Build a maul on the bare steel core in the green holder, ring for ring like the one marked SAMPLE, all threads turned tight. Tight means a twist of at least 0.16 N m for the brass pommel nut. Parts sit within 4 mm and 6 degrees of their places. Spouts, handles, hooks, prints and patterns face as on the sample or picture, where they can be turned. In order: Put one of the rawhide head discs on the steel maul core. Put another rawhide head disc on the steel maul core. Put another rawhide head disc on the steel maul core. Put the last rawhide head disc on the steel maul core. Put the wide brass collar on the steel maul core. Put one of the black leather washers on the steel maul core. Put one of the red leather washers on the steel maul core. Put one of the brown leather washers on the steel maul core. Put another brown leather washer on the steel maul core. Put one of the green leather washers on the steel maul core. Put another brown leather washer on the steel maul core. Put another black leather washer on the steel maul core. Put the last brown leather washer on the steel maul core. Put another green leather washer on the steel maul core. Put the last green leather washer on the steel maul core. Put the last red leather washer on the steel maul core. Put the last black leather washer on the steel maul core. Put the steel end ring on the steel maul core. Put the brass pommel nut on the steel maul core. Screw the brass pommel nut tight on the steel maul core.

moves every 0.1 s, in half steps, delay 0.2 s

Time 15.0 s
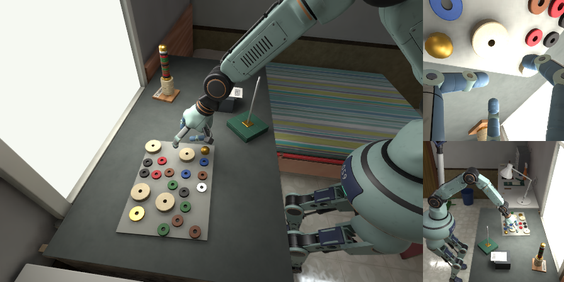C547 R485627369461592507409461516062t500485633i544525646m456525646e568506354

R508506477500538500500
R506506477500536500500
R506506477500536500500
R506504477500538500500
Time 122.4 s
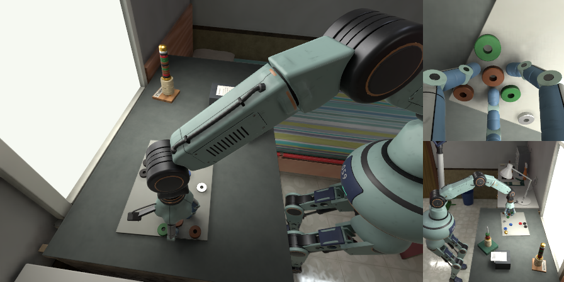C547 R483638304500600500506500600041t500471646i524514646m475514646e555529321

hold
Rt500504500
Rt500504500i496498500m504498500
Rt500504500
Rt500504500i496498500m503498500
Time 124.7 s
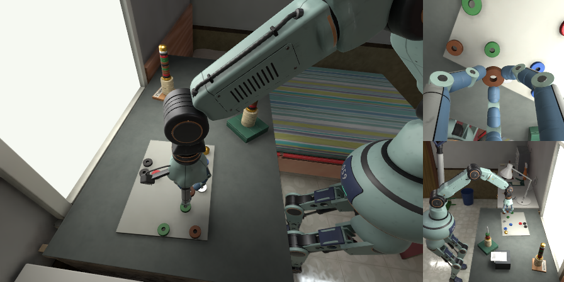C547 R492618319500600501503500600025t500480646i517511646m482511645e564510329

R549446574500496500500i487490493m513491493
R549448576500496500500
R551448578502496498500
R549450578502496498500
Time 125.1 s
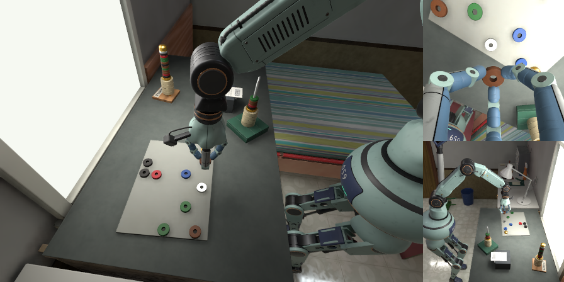C547 R502605335499600500500500600025t500480646i517510646m482511645e574496337

R549452576500496498500
R551454578500496498500
R551456580502496500500
R551458580502496500500
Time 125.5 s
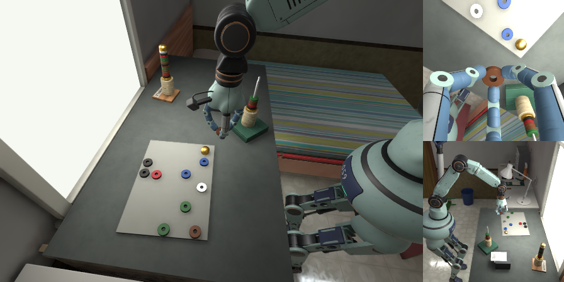C547 R513594353500600500497500600025t500480646i517510646m482511645e585487344

R551460580500496498500
R551462582500496498500
R553462584502496498500
R555466584502496500500
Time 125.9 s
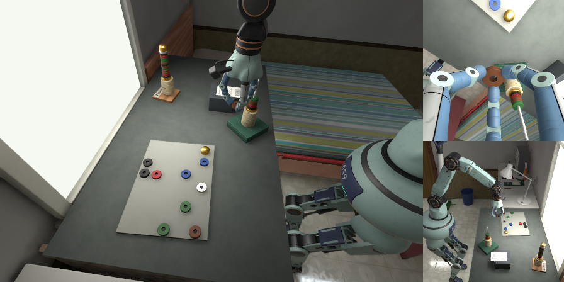C547 R524585371500600500494500600025t500480646i517510646m482511645e596481349

R555470582502496500500
R553476584502496500500
R551484580500496498500
R542492567
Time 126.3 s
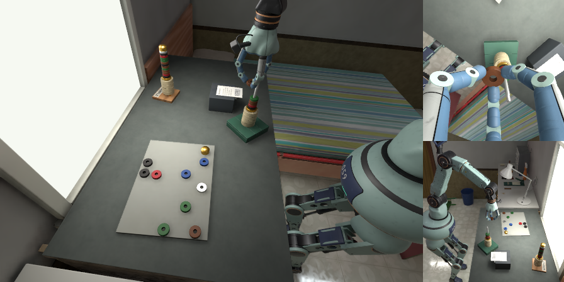C547 R536578389499600500491500600025t500480646i517510646m482511645e604477352

R530498550502498500500
R516500525
hold
R500500500
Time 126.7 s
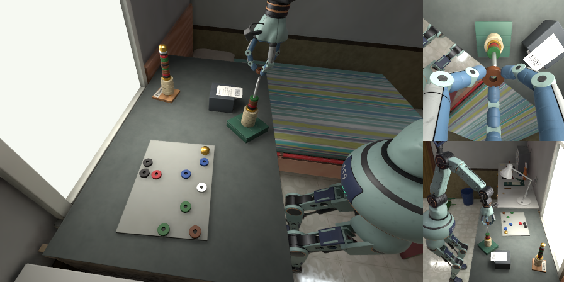C547 R544576403499600500489500599025t500480646i517510646m482511645e607477355

hold
R500502500
R498512500
R498520500500500498500
R498520498
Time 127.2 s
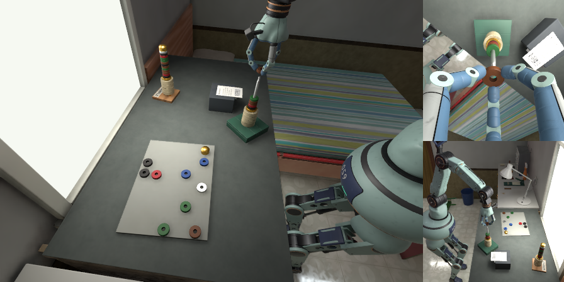C547 R544577403500600501489499599025t500480646i517510646m482511645e607476356

R498516498
R500516500
R500518500
R500522500
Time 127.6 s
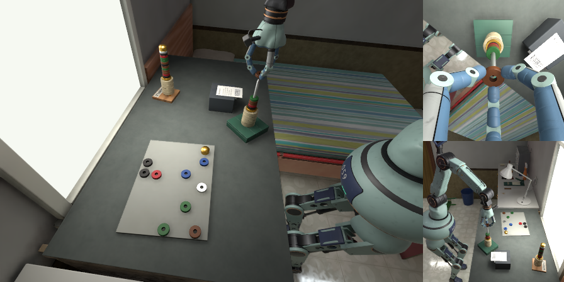C547 R544581403501600500489500599025t500480646i517510646m482511645e605478357

R500530500
R500546500
R500556500
R500556500
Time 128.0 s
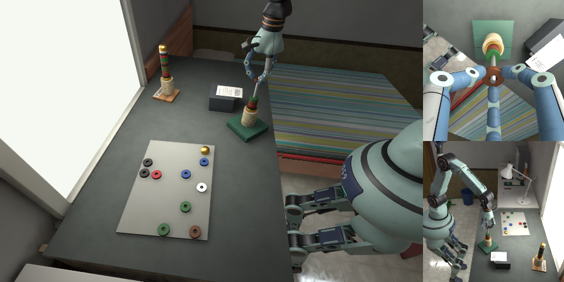C547 R544586403500600501489500599025t500480646i517510646m482511645e603479358

R500552500i487489493m512490493
R500540500
R500526500
R500514500
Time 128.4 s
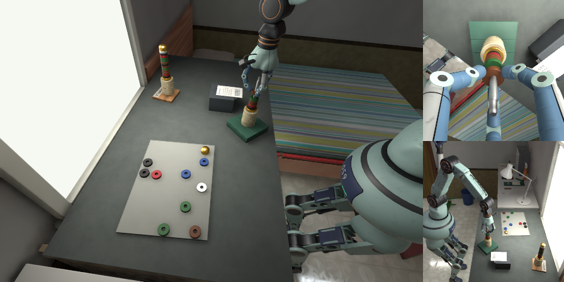C547 R544598403501600500489500599025t500480646i517510646m482510645e598482361

hold
hold
Ri488490493m512491494
Rt500502500i497495499m504496499
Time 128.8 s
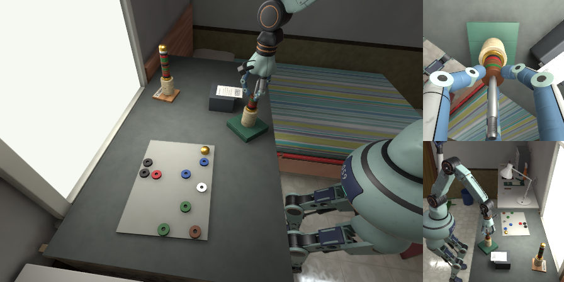C547 R544601403500600500489500599025t500479646i517510646m481510645e597483362

Rt500480506i515507505m485508506
Rt500455505i538521506m461523505
Rt500453502i543526503m453528501
Rt500463496i533521498m467520497
Rt500479495i523514494m480512494
Ri513508495
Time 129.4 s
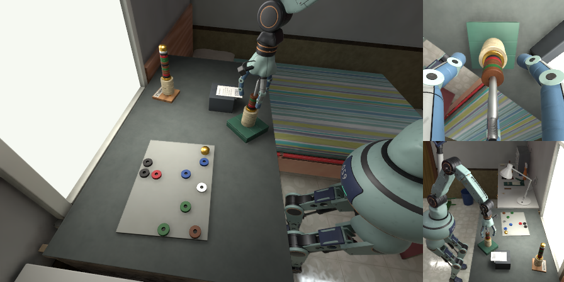C547 R544602403500600500489500599099t500440652i548527653m449529652e597483362

Rt500494498
Rt500496498
Rt500497499m499501500
R500492502t500510500i492495500m509496500
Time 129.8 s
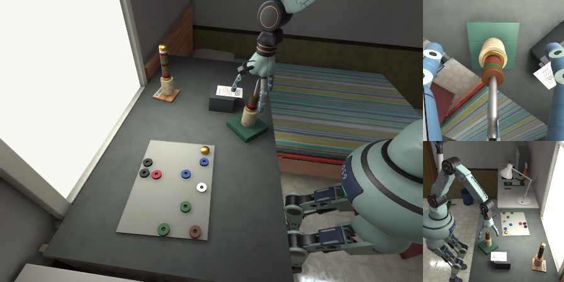C547 R544602403500600500489500599142t500419647i570540647m430540647e597483362

R496476502t500514500i489494500m511494500
R482464502i490494500m510494500
R448466502500498502500t500508499i491495499m509495499
R419480495t500506500i490494500m510494500
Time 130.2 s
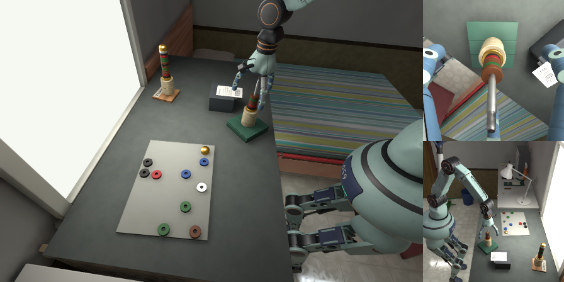C547 R543599403500600500489500599130t500427647i563536647m437536647e598483362

R406500478500496504500t500505500i490494500m510494500
R404514462501494506500t500506500i489494500m511494500
R409520450501492506500t500507500i490494500m510494500
R413526445501492506500t500508500i490494500m510494500
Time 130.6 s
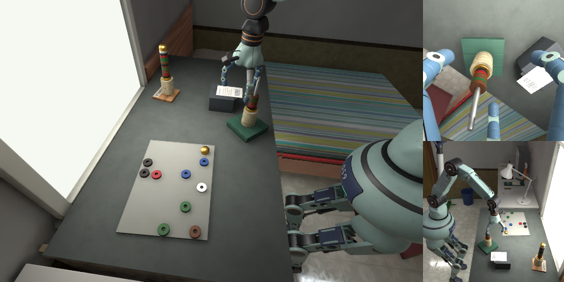C547 R528595401499600501487499599106t500436647i552530647m449530647e592486362

R413530443501492506500t500509500i490494496m510494496
R417532441501492508500t500509500i490494492m510494492
R418532439501494508500t500509500i488493487m512493487
R420532439501494506500t500511497i490494490m510494490
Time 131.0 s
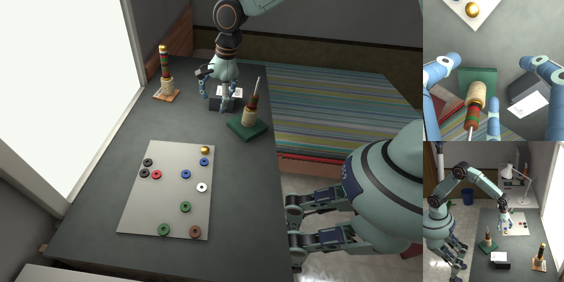C547 R509600389496600501481498598081t500445647i539523646m461523646e581494360

R420536439499492506500t500512492i497498494m503498494
R422538438501492508500t500512489i497499498m503499498
R424538438501494508500t500512489i498499499m502499499
R424540436501494506500t500508497i496498498m504498498
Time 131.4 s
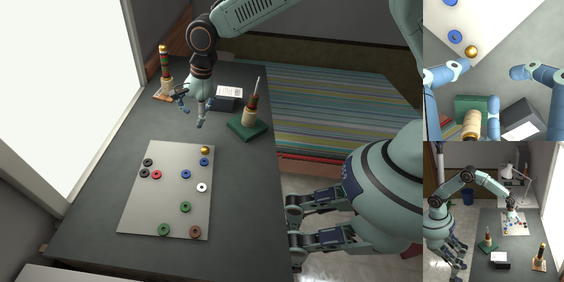C547 R491608375491600501476497597052t500459643i527515633m473515633e570504355

R424542438501492506500t500496504i499499500m501499500
R424544438501492506500t500498501
R427546440501494506500t500501496
R429548442501494508500t500505495
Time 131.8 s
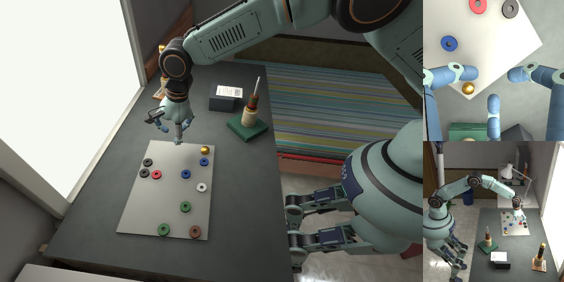C547 R474617361487599501471495596042t500469637i524514632m476514632e560517349

R431550446501492508500t500501498i497499499m503499499
R440550455503494506500t500503499i493496497m507496497
R453544468502496504500t500499500i499500500m501500500
R468530479500496504500t500504498i497498499m503498499
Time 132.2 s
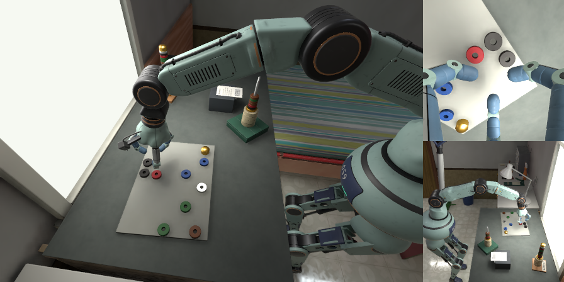C547 R459627347483599501466494594042t500470633i525514633m476514633e551537343

R485514491t500501500i504502502m496502502
Ri503502501
hold
R500500500m498501500
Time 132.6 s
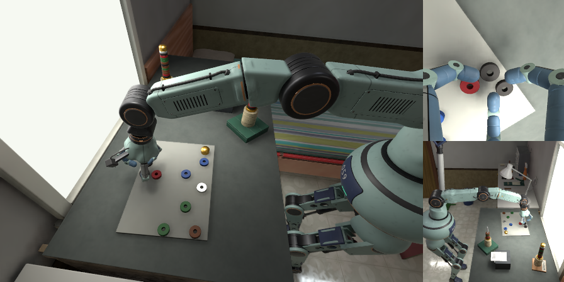C547 R452634342482598501464492593035t500472632i521512632m479512632e548553340

R500508500
R500526500
R502538500
R502536500
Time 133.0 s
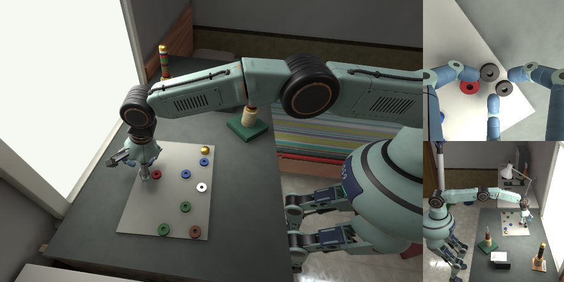C547 R452634342481598501464492593041t500471633i524514633m475514633e548553340

R500526500
hold
hold
Rt500504500i497498500m502499501
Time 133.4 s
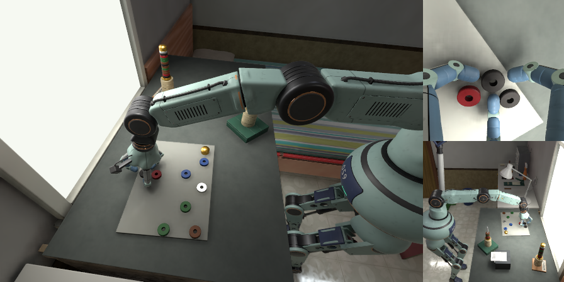C547 R452641342481598501464492593041t500471633i524514633m475514632e548558340

Rt500506500i496497500m503498501
Ri496497500m503498501
Rt500504500i496497500m504498501
Rt500503500i496498500m504498501
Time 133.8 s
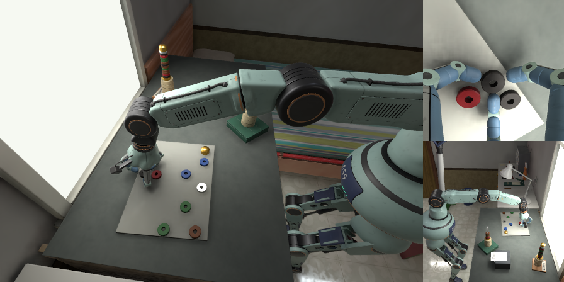C547 R452641342481598501464492593036t500475633i522513633m477513632e548558340

Ri495498500m504498501
Rt500503500i499500500m500499500
Rt500501498i496498497m503498498
R500504500t500504496i492496494m507495495
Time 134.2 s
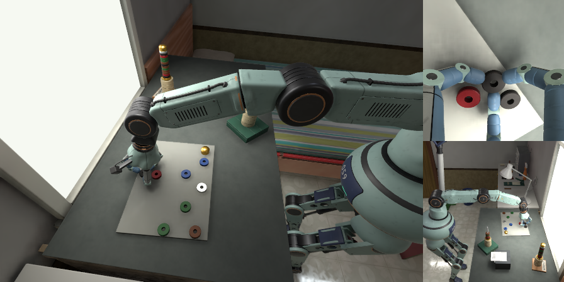C547 R452641342481598501464492593027t500479633i518510633m481511633e548558340

Rt500506495i489493492m511493493
Ri490494494m510494494
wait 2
R504480502
R508458505
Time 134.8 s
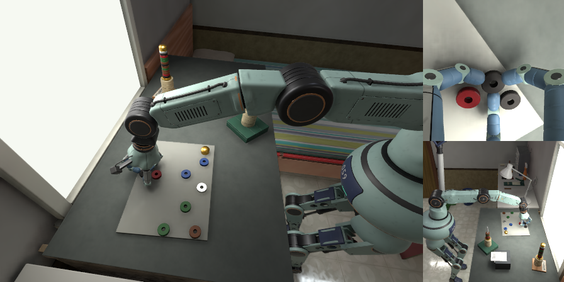C547 R452642342481598501464492593026t500479632i518510632m482511632e548558340

R523436516500502500500
R543426528500506500500
R560422539500508500500
R570430542500506498500
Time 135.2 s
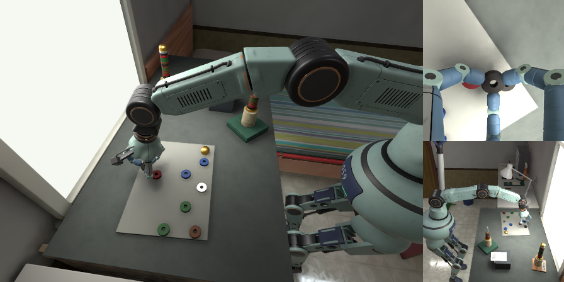C547 R455631345481598501465492593026t500479632i518510632m482511632e549546341

R574434546500506498500
R576438548500506498500
R579440549500506498500
R581444551500506498500
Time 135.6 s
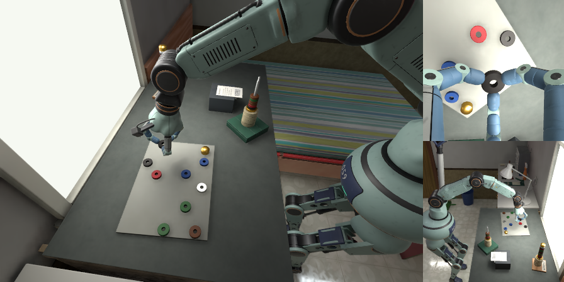C547 R470616355480598502470492595026t500479632i518510632m482511632e559518346

R581448551500508498500
R581448551500508498500
R581448551500506498500
R583450553500506498500
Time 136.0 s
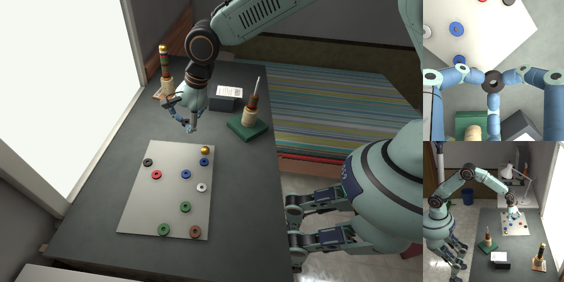C547 R488604366480598503475492597026t500479632i518510632m482511632e572500350

R583454553500506498500i491493494
R585456553500506498500
R585458555500508498500
R585458555500508498500
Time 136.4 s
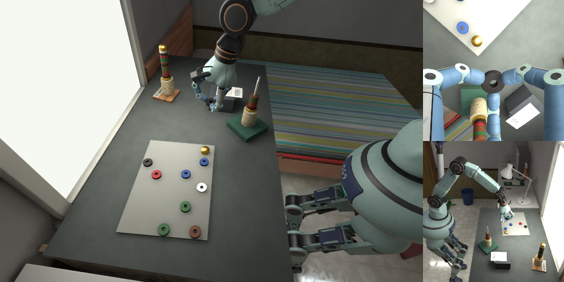C547 R506593378480598504479492598026t500479632i518510632m482511632e587487353

R587464555502506498500
R587468557502506498500
R585474555500506498500
R583480553500506498500
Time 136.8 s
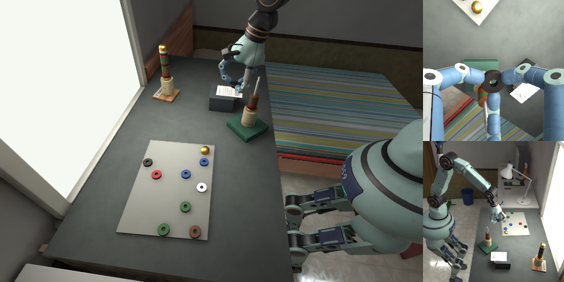C547 R525584391480598505485492598026t500478632i518509632m482511632e601478353

R570490546500506498500
R553496536
R528500518
R508500505502502498500
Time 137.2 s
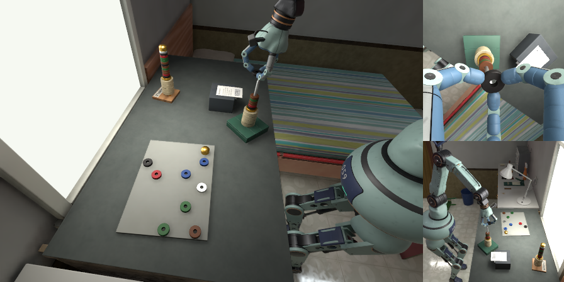C547 R541581402481598505489493599026t500478632i518509632m482511632e611474352

hold
hold
R500508500
R500514500
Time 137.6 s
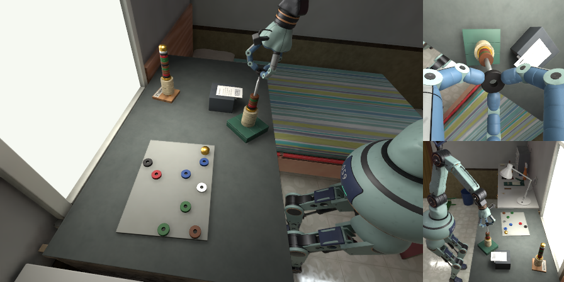C547 R544581403482598506490492599026t500478632i518509632m482511632e613474352

R500514500
R500512498
R500514498
R500518500
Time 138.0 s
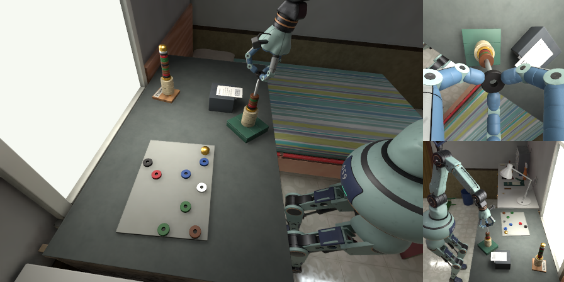C547 R544583403482598506490492599026t500478632i518509632m482511632e612474353

R500524500
R500530500
R500538500
R500548500m508493494
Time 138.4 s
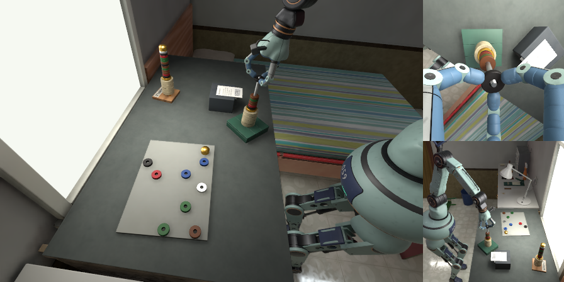C547 R544588403482598506490492599026t500478632i518509632m482511632e610475354

R500552500
R498546502500500502500
R500534500
R502524500
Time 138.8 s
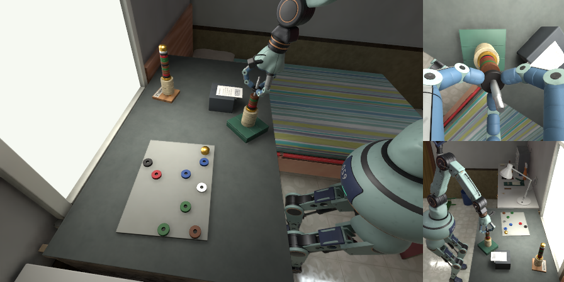C547 R544598403482598506490492599026t500478632i518509632m482510631e605478358

R500512500
hold
R500502500
hold
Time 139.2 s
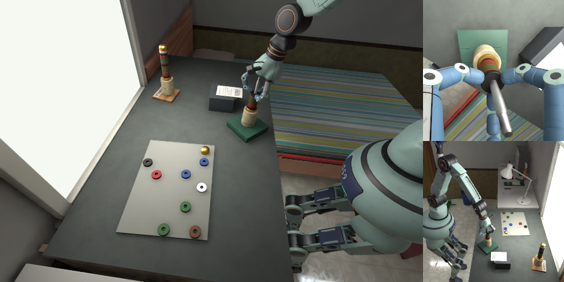C547 R544602403481598506490492599026t500478632i518509632m482510631e603479360

Rt500506497i493496496m507496496
Rt500502499i498498499m502498499
R500500500t500499500i501500500m499500500
R500498500t500496500i503502500m497502500
R498494500t500494500i505503500m495503500
R500480496t500494500i506505500m495503500
R499468486t500497501i504504501m496503501
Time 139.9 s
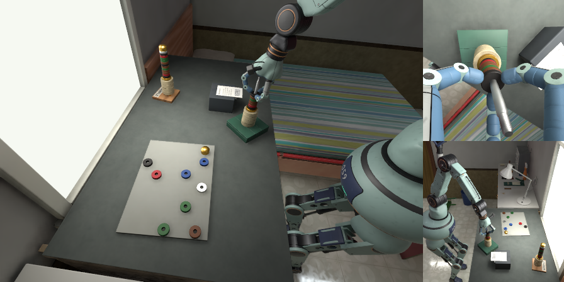C547 R544602403481598506490492599028t500476632i519509632m481510632e603479360

R494468454500500498500
R487476423
R476492404498500496500
R465508399497500494500
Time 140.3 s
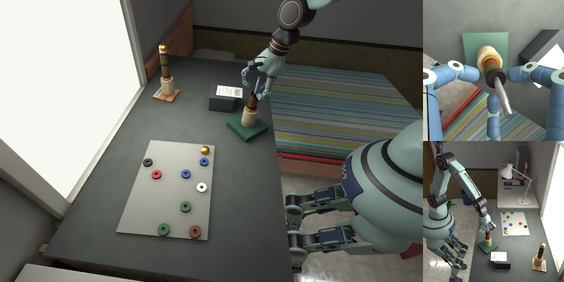C547 R543596399482598506490492599040t500471633i524514632m476514632e606477356

R457518401497500494500
R454522404498500496500
R454526406498500496500
R452530404496500496500
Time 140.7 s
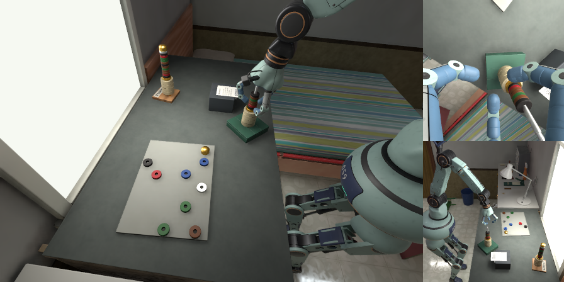C547 R537597377485599506490493599041t500471633i524514633m475514632e605476349

R450532406496500496500
R448532410498500496500
R448534410498500496500
R448536410496500496500
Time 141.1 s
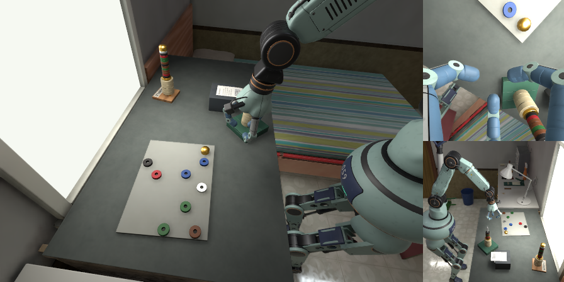C547 R527603356489599504489494599041t500471633i524514633m475514632e596480345

R448538410496500496500
R448538412498498496500
R448540412498498496500
R450542414498500496500
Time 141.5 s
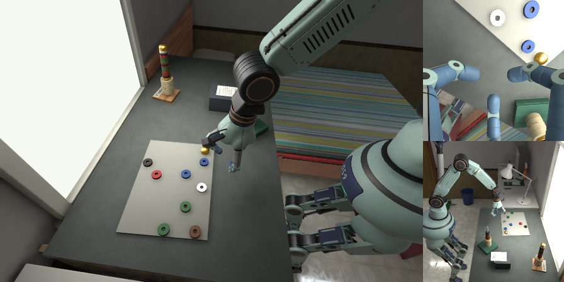C547 R516611335492600503489496599041t500471633i524514633m475514632e583488338

R451544416498500496500
R451548416496500496500
R453550418496500496500
R457550425498500496500
